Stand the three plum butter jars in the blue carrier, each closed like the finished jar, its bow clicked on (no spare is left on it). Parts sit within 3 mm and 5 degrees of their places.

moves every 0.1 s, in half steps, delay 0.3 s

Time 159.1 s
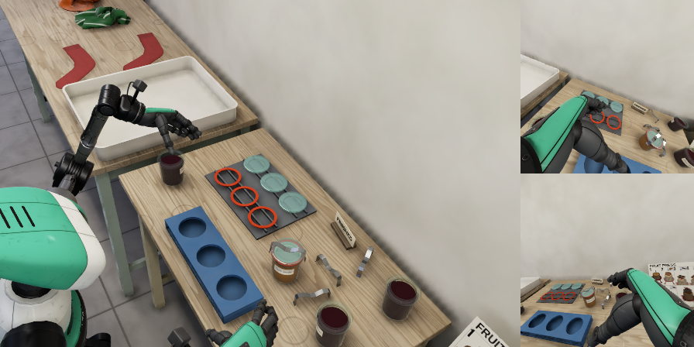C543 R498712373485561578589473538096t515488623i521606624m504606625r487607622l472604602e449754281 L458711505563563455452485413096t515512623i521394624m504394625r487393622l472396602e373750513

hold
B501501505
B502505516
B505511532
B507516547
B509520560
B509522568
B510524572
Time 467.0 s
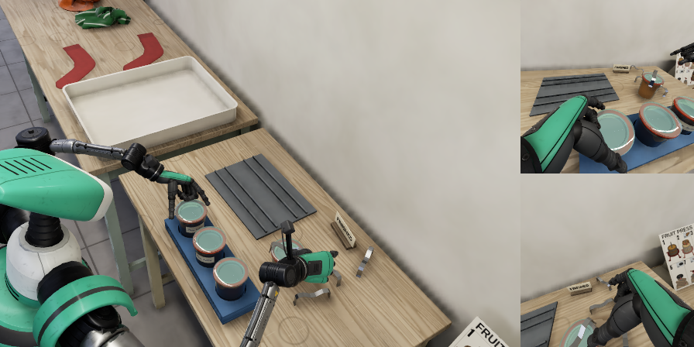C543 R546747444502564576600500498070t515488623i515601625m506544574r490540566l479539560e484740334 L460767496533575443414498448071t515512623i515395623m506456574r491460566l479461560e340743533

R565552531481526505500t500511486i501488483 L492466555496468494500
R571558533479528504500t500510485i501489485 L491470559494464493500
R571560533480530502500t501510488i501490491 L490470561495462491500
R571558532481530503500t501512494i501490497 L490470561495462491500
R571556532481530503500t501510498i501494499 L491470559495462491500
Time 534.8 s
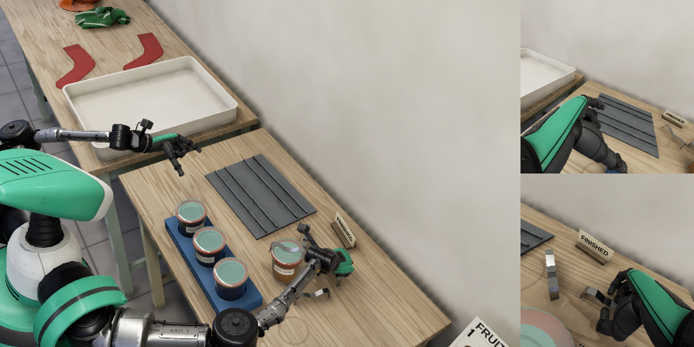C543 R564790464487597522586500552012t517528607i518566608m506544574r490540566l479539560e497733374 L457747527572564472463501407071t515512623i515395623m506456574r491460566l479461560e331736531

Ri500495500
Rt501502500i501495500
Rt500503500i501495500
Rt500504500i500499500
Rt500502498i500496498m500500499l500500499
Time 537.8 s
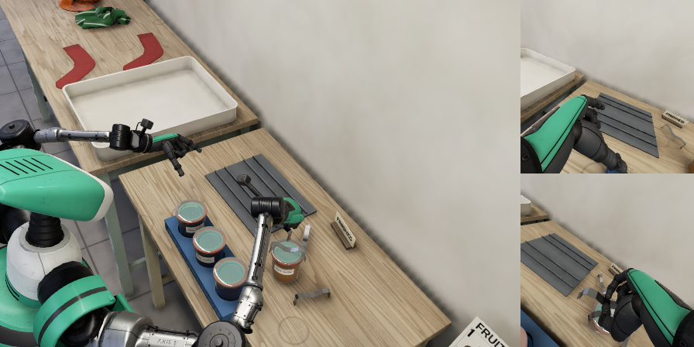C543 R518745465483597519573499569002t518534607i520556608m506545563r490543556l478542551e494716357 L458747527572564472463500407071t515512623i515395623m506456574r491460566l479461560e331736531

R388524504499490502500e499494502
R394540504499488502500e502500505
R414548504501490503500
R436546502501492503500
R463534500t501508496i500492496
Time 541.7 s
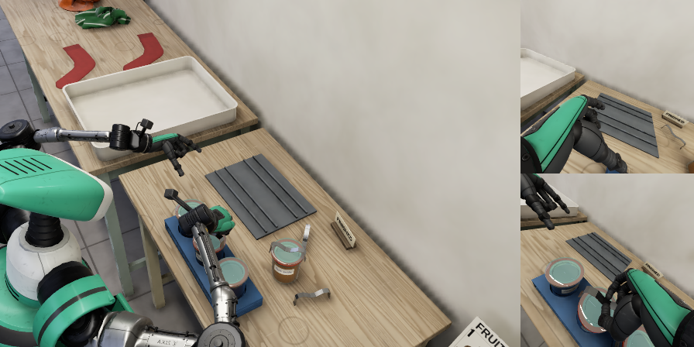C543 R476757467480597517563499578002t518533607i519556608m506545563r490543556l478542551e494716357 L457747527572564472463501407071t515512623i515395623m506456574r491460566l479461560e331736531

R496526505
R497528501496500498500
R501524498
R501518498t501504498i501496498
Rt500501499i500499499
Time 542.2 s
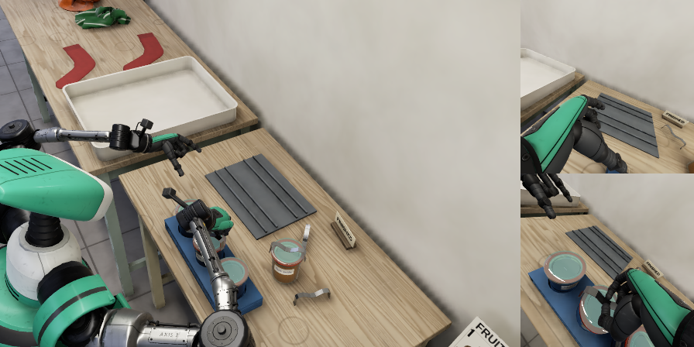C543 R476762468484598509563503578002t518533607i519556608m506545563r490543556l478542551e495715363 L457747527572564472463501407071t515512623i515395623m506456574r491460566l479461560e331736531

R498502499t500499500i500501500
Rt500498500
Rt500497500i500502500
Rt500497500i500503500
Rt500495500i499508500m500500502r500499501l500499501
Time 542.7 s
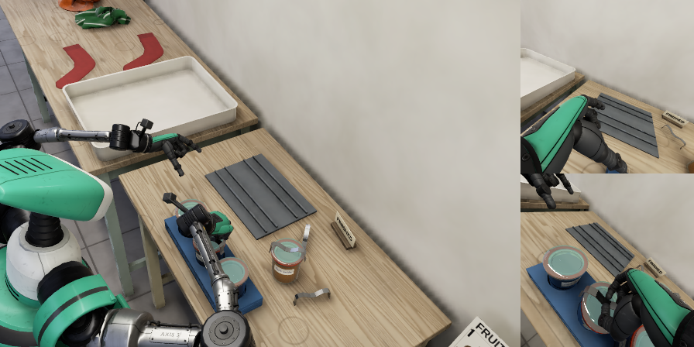C543 R476766468485598508563503578002t518533607i519557608m506545563r490543556l478542551e495716363 L457747527572564472463501407071t515512623i515395623m506456574r491460566l479461560e331736531

Rt499497500i498509500m500499505r500498504
Ri499506500m500500506r500499503l500499504
Ri499501500m500500506r500499507l501499504
R500498500t500501500m500500506r500499505l501499506
R499492497m500499505r500499505
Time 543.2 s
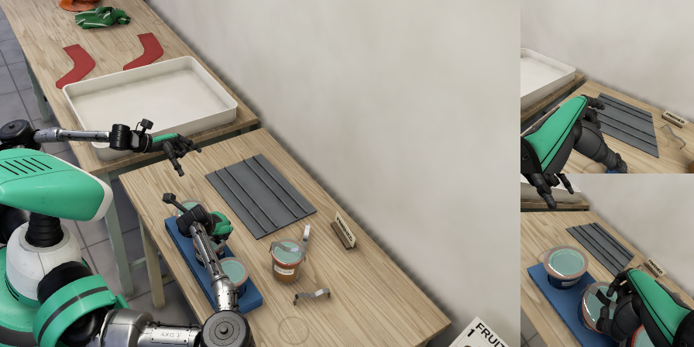C543 R476766468485598508563503578012t518528607i518564608m506545565r490542557l478541551e495716363 L457747527572564472463501407071t515512623i515395623m506456574r491460566l479461560e331736531

R499486497t500503500i500497500r500500503l501499504
Rt500505500i501494500
hold
Ri501494499
Ri501494499
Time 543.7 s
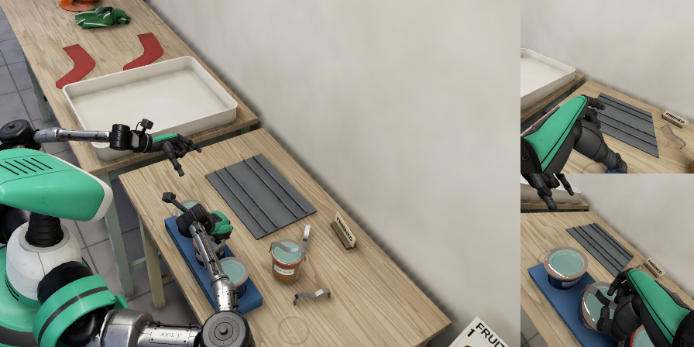C543 R476765468485598508563503578011t517529607i517565608m506543574r490540565l479539558e495716363 L458747527572564472463501407071t515512623i515395623m506456574r491460566l479461560e331736531

Rt500501500i500494500
Rt500502500i500495500
Rt500503500i500495500
Rt500504499
Rt500504500
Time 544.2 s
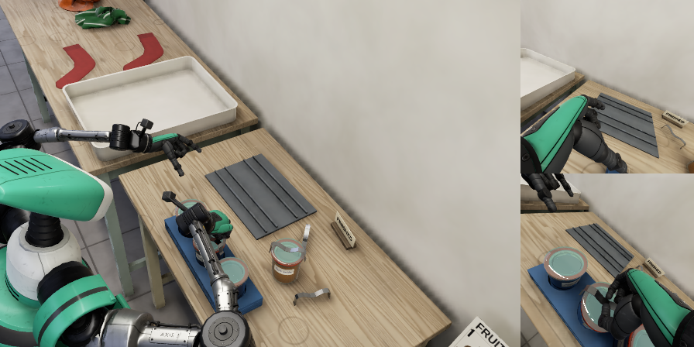C543 R476764468485598508563503578001t517533607i519556608m506543574r490541566l479539559e495716363 L457747527572564472463501407071t515512623i515395623m506456574r491460566l479461560e331736531

Rt500504500
Rt500504500
Rt500505500
Rt500501499i500497499
Rt501502498i501496498m500500498r500500498l500501498
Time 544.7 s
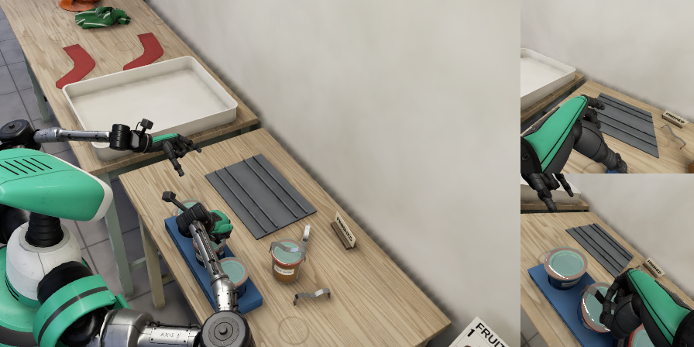C543 R476764468485598508563503578000t517538607i519552608m506543574r490541566l479539559e495716363 L457747527572564472463501407071t515512623i515395623m506456574r491460566l479461560e331736531

Rm500500497r500500497l500500498
Rm500500497l500500497
Rm500500497r500500497l500500498
Rm500500497
Rr500501498l500501499
Rl500501499
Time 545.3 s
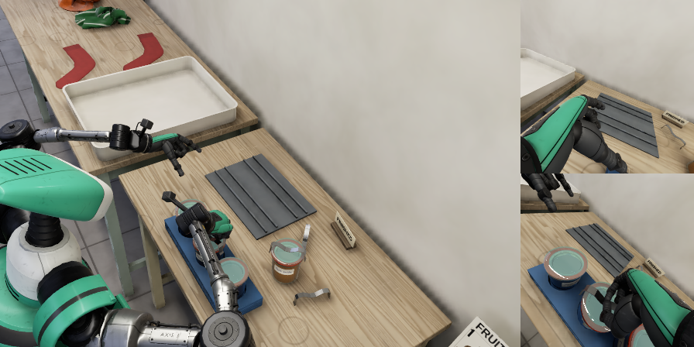C543 R476764468485598508563503578000t518540606i519551608m506543572r490541564l479539558e495716363 L457747527572564472463501407071t515512623i515395623m506456574r491460566l479461560e331736531

Rt500502499i500498499
hold
hold
hold
Ri501499499
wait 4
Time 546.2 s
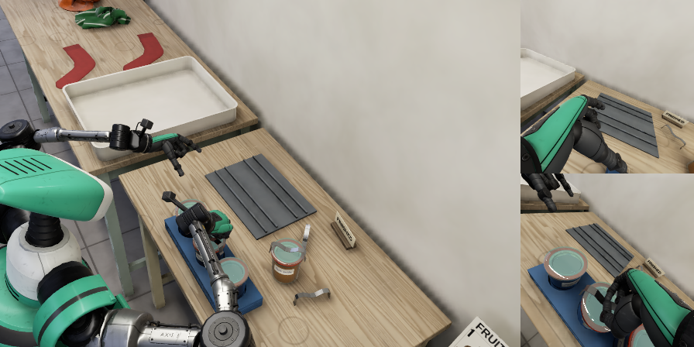C543 R476764468485598508563503578000t518539606i519551608m507543568r490541561l478540555e495716363 L457747527572564472463501407071t515512623i515395623m506456574r491460566l479461560e331736531

R500506500e500494496
R501514498
R498518499
R498520499
R498526499t501507496i501494496
R499530497t502512493i502489493m500501499r499500499l500500499
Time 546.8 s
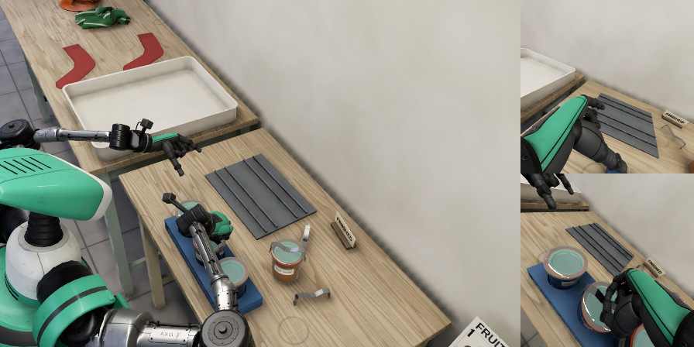C543 R476766468485598509563503578000t518540606i520551607m506543568r490541561l478540555e495715363 L457747527572564472463501407071t515512623i515395623m506456574r491460566l479461560e331736531

R498530499t502515492i502487492m500500497r499500497l500501498
R498526499i501487494
R501518498m500500497r500501497l501501498
R502506496497500503500m500501498l500501498
R502492496m500501498r500501498
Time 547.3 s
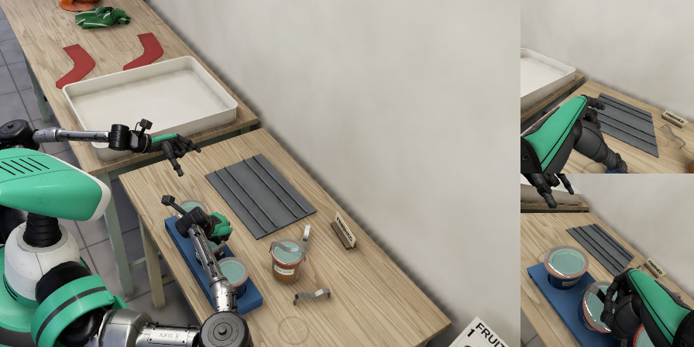C543 R476767468486598510563501578000t517540604i520550605m507544567r490541559l478541554e495716363 L457747527572564472463501407071t515512623i515395623m506456574r491460566l479461560e331736531

R501476498i503487492m500501498r500501498
R500468500
R498470499t503515491
R498484499
R500494500
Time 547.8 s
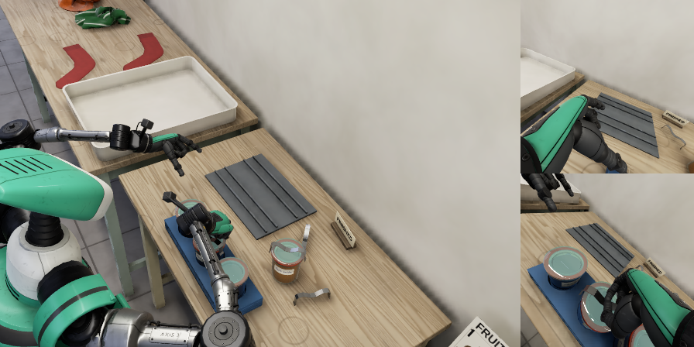C543 R476765468484598508563504578000t517540606i519550607m507545563r490543557l478542551e495716362 L458747527572564472463500407071t515512623i515395623m506456574r491460566l479461560e331736531

hold
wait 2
Rt502510494i502492494m500501498r500501498l500501498
Rt501505497i501497497m500501497
Rt501500499i501501500m500501498
Rm500499502r500499502l501499501
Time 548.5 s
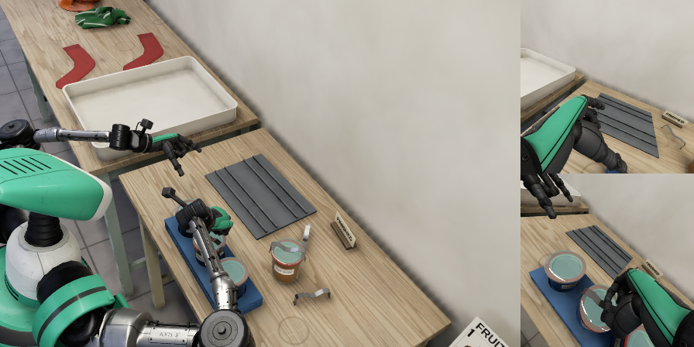C543 R476760467484598508563503578000t517540606i519550607m507545563r490543556l478542551e495714362 L457747527572564472463501407071t515512623i515395623m506456574r491460566l479461560e331736531

Rm500498505r500498504l501498503
Rm500498506r500498504l501498504
Rr500499503
Rm500500503r500500502l501499502
hold
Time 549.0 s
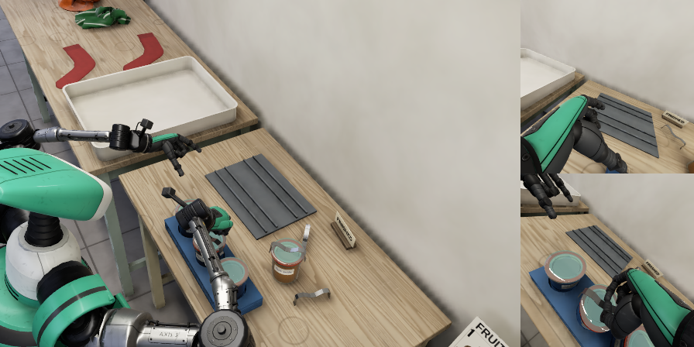C543 R476761468484598508563503578000t517539606i520551607m507544564r490542557l478541552e495714362 L457747527572564472463501407071t515512623i515395623m506456574r491460566l479461560e331736531

Rr500500501
Rl500500501
hold
Ri499499499
Rt500502499
Ri500498499
hold
Rt501502500
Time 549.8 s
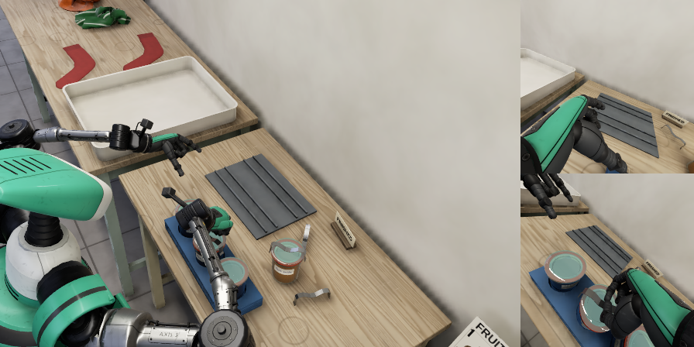C543 R476761468484598508563503578000t517539605i520551607m507544568r490542560l478540555e495714362 L457747527572564472463501407071t515512623i515395623m506456574r491460566l479461560e331736531

hold
hold
hold
hold
hold
hold
hold
hold
Ri500499499
hold
Rt500501499
hold
hold
hold
hold
hold
hold
hold
Rt501502499
hold
Ri500498499
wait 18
Ri500499500
hold
Rt500501499
hold
hold
hold
hold
Ri500498499
hold
Rt500502500
hold
hold
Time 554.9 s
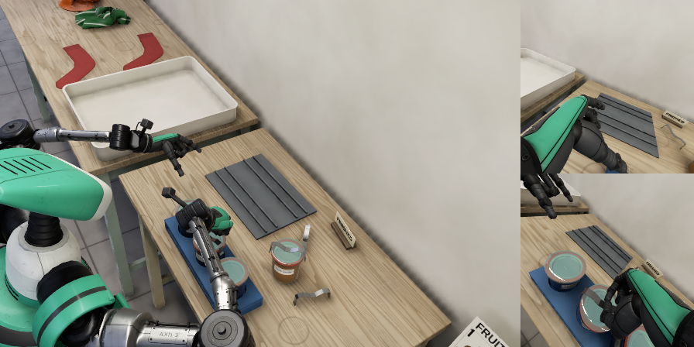C543 R476761468484598508563503578000t517539605i519551607m507544568r490542560l478540555e495714362 L457747527572564472463501407071t515512623i515395623m506456574r491460566l479461560e331736531

Rt501502499
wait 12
Rt500501499
hold
Ri501499499
hold
hold
hold
hold
hold
hold
Rt501502500
hold
R500498500
R508492501500502500500t500499500i499501500m500500501r500499501l501500501
R517486505500506500500t500493501i499509501m500499504r500499503l501499502
R540488512500516500500t500488500i498515501m500500506r500499505l501498503e502490512
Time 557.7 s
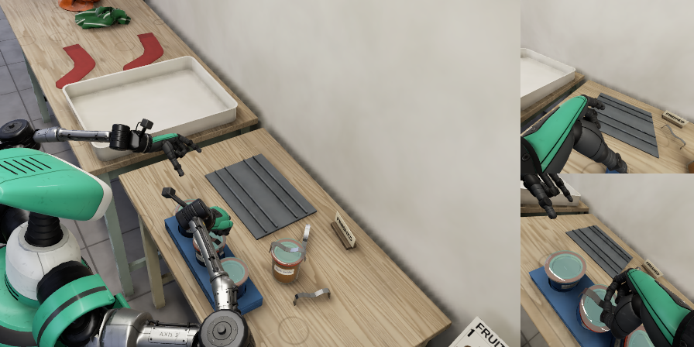C543 R476761468484598508563503578000t517540606i520551607m507544568r490542560l478540555e495714362 L457747527572564472463501407071t515512623i515395623m506456574r491460566l479461560e331736531

R566494523499526497500t500487501i498515500r500499505e502488520
R589498530499532497500i498509500r500500502l500500502e503492529
R601498533499536497500t500497500i499503500r500500501e502496538
R606500533499540497500e502494542
R607500535499542497500l500500501
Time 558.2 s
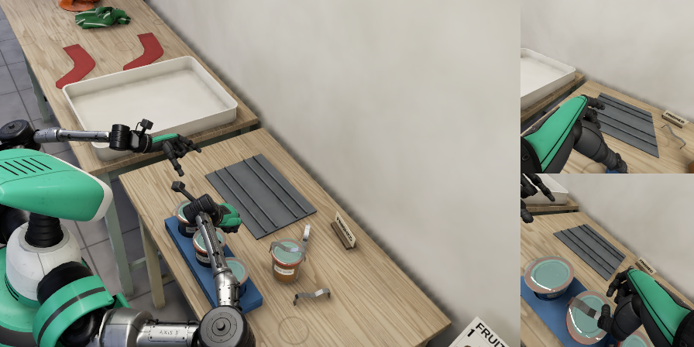C543 R484759470486598509571504571010t517529606i518565608m507544573r490540565l479538558e495713365 L457747527572564472463500407071t515512623i515395623m506456574r491460566l479461560e331737531

R607500535500540496500l500500501
R605502535500540496500
R603506534500540496500e495500565
R599514532499540497500e491500570
R589528530500540496500
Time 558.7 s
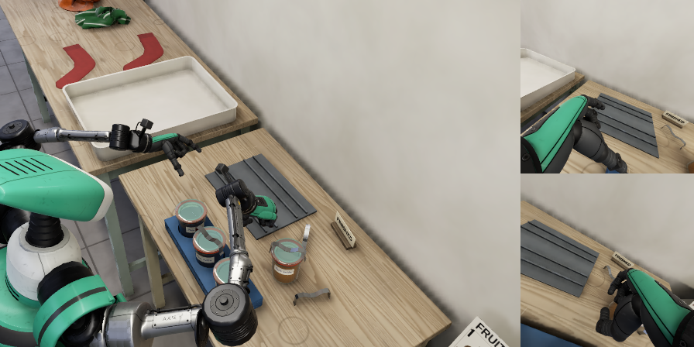C543 R509758478490599512589504545014t517526606i517568608m507544574r490540566l479539559e495712377 L457747527572564472463501407071t515512623i515395623m506456574r491460566l479461560e331736531

R579542528500540496500
R568560524500540496500
R559576520500540496500
R546578515500536496500
R532568511502528496500
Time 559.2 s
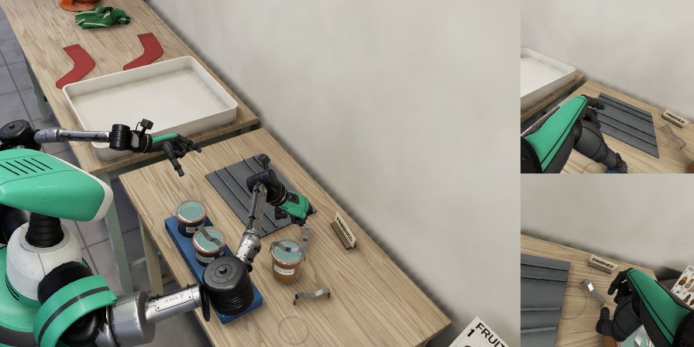C543 R536764487497599514600502508014t517526606i517568608m507544574r490540566l479539560e493715395 L457747527572564472463501407071t515512623i515395623m506456574r491460566l479461560e331737531

R518548508501520498500
R511528505501512498500
R506512502
hold
hold
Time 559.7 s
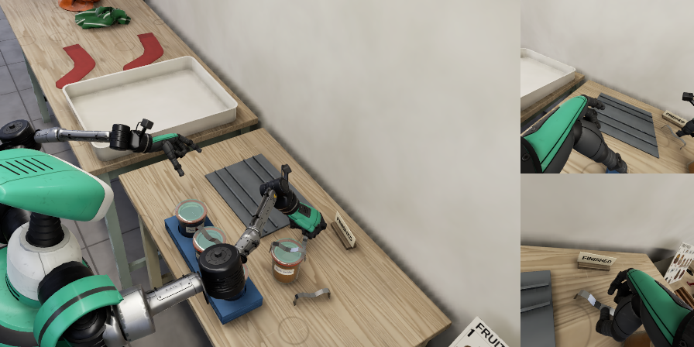C543 R547780491502599514598501481014t517526606i517568608m507544574r490540566l479539560e488725411 L458747527572564472463501407071t515512623i515395623m506456574r491460566l479461560e331737531

hold
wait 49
R498510499
R497522501
R497532501e497510507
R499532502e496510509
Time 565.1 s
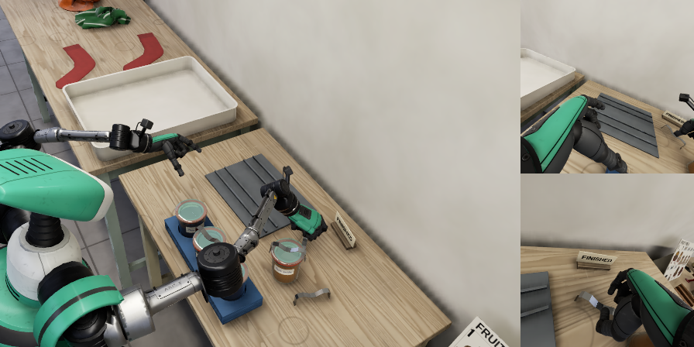C543 R549783491503599514597500477014t517526606i517568608m507544574r490540566l479539560e488726412 L457747527572564472463501407071t515512623i515395623m506456574r491460566l479461560e331737531

R500524500
R500518500
hold
hold
hold
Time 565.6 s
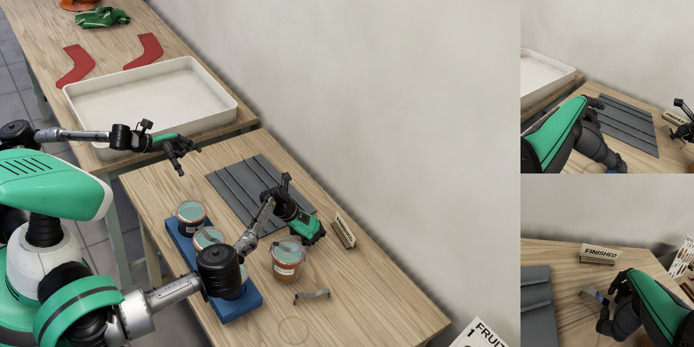C543 R548789492503599514597500477014t517526606i517568608m507544574r490540566l479539560e487729413 L457747527572564472463501407071t515512623i515395623m506456574r491460566l479461560e331736531

Rt500505500i501495500
hold
Ri500495500
Ri500495500
Rt500501500i500495500
Rt500501500i501495500
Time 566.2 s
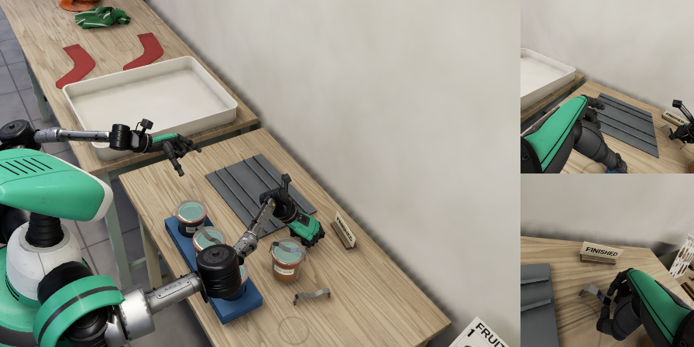C543 R548791492503599514597500477010t517530606i518564608m507544574r490540566l479539560e487730413 L457747527572564472463501407071t515512623i515395623m506456574r491460566l479461560e331736531

Rt500503500i501494500
Rt500504500i501495500
Rt500500499i500499499
Rt501503498i501496497m500499499r500500499l500500499
R498502499m500499498r500500498l500501498
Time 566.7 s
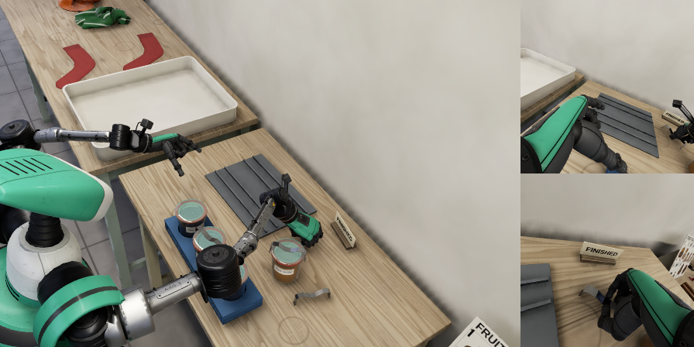C543 R548791492503599514597500477003t517532606i519558608m507544574r490540566l479539560e487730413 L457747527572564472463501407071t515512623i515395623m506456574r491460566l479461560e331736531

Rt500505498m500500497r500500497
Rt500504498i500496498l501501498
Rm500500498r500501498
Rl500500498
hold
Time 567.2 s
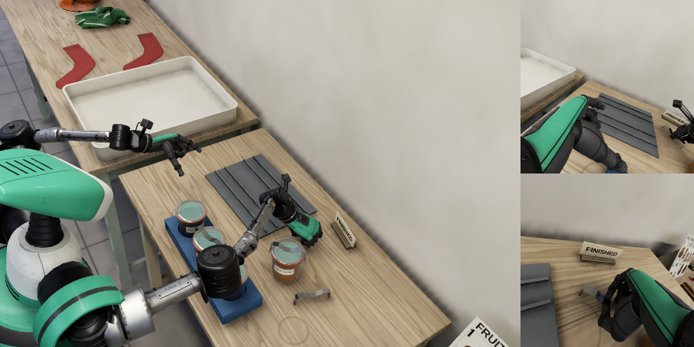C543 R548790492503599514597500477002t518533606i519557608m507543572r490540564l478539558e487729413 L457747527572564472463501407071t515512623i515395623m506456574r491460566l479461560e331736531

R500490500
R500474500500498500500
R502444501500492500500
R503414499500484500500t500504498i501495498m500500499r500500499
R498392499500476500500t500505497i501494497m500500498l501500499e511446472
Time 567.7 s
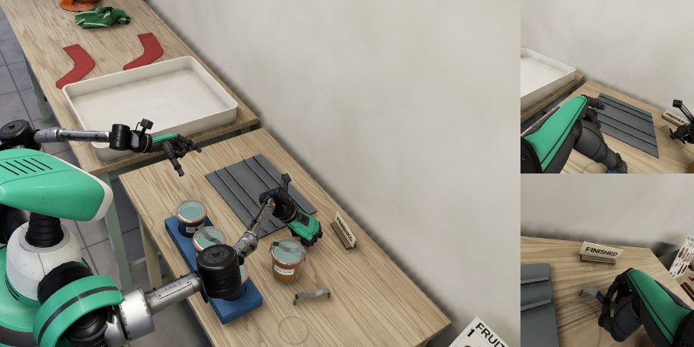C543 R548790492503599514597500477001t518534606i518557608m507543570r490541562l478540556e487729413 L457747527572564472463501407071t515512623i515395623m506456574r491460566l479461560e331736531

R494386500500472500500e508442469
R476394501499466502500t501507496i502493496m500501498r499501498l500501499
R450410501499462502500
R424438501500462500500t501508496i502492496m500501498r500501498l500501498
R402466503500466500500
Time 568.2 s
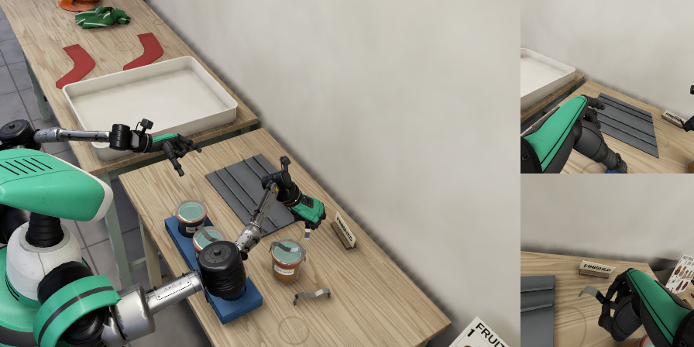C543 R548768492501599514600500493001t517534607i518557608m507543568r491541561l479540555e489719407 L458747527572564472463501407071t515512623i515395623m506456574r491460566l479461560e331736531

R388488504499468502500e509484458
R384498502501468503500e506484464
R383502501501468503500
R383500501499470502500
R382500503499470502500
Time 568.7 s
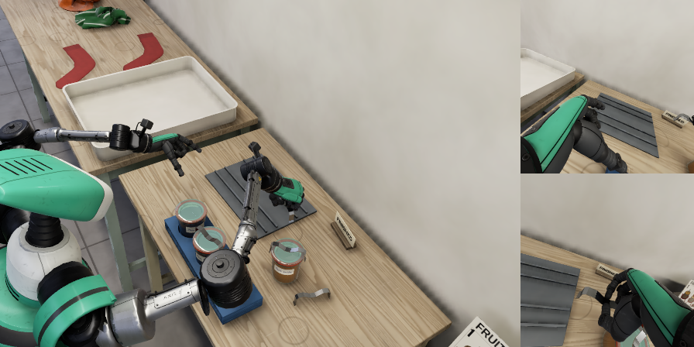C543 R530754492497599513597499522002t518534607i520556608m507545566r490542559l479541553e492711395 L458747527572564472463501407071t515512623i515395623m506456574r491460566l479461560e331736531

R383500506499470502500
R384502504499470502500e497490501
R384500504501468503500e496488505
R384498502501468503500e494490510
R386500503499470502500e492492518
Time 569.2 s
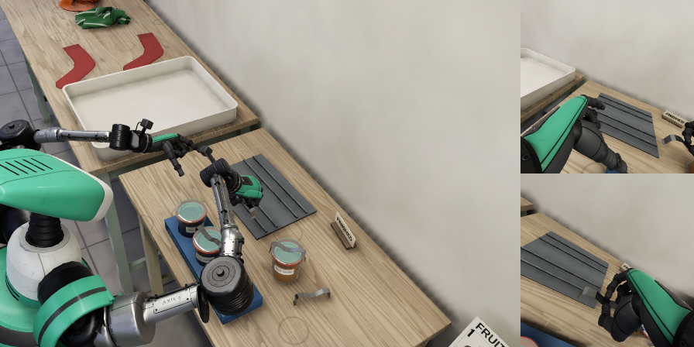C543 R499754493494599512587500549002t518534607i520556608m507545566r490542559l479541553e493709390 L457747527572564472463501407071t515512623i515395623m506456574r491460566l479461560e331736531

R402504503499474502500
R426510502499478502500t501509495i500492496m500500499r499500499
R456514501500484500500
R481516499500490500500
R494514498
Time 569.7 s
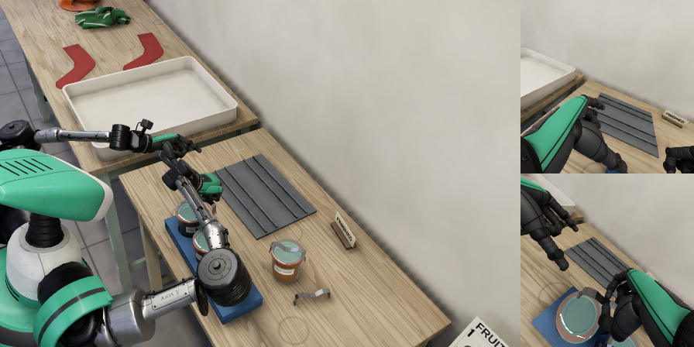C543 R467755494490599509569500572002t518534607i520556608m507545566r490542559l479541553e491706393 L457747527572564472463500407071t515512623i515395623m506456574r491460566l479461560e331737531

R500508500501498503500
Rt501506496i500494497
Rt501504497i500496498m500499501r500500501l500500501
Rm500499502r500499502l500499502
hold
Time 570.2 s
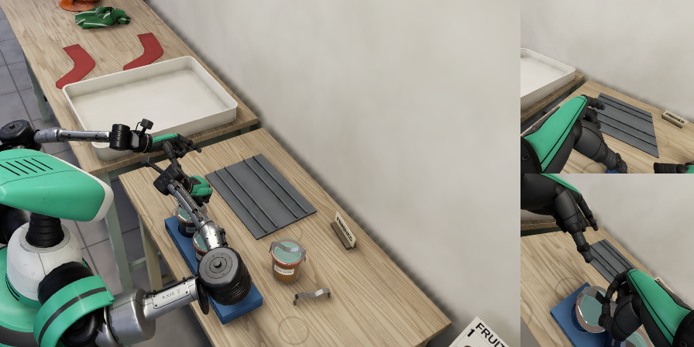C543 R461758494489599509563500578002t518534607i519556608m507545565r490542558l478541553e491708395 L458747527572564472463501407071t515512623i515395623m506456574r491460566l479461560e331737531

Rt501505497i501495497m500500502
hold
Rt501506497i501493497
Rt501507496i501493496m500500499r500501499l501501499
hold
